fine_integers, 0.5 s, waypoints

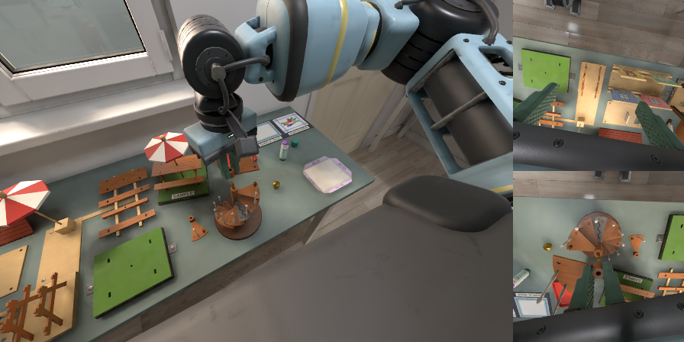R 421 -86 229, 0 0 -100, -31 95 0, 14. L 324 389 291, 0 0 -100, 0 100 0, 110. Base. Head -26 51. Camera 184 -33 520, 56 -27 -78, -43 -90 0
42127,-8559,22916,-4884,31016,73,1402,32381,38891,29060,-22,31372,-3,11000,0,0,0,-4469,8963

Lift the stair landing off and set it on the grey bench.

49085,-15379,21469,1581,31375,17,920,32363,38882,29034,-21,31373,-4,11000,-6,-8,0,-4464,8963
